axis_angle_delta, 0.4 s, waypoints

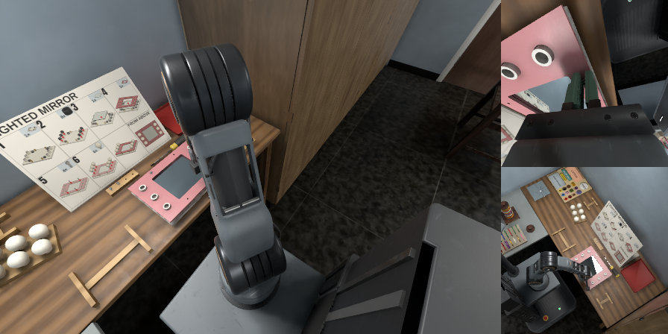R 352 -173 832, 0 1 -100, -98 21 0, 7. Base. Head -55 53. Camera -17 106 1454, 35 -50 -80, -82 -57 0

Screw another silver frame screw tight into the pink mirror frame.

position: 0.0 0.0 0.1; rotation: 0.00 0.01 -1.00 56.5; gripper: 0.0
base: 0.0 0.0 0.0
head: 0.1 0.0
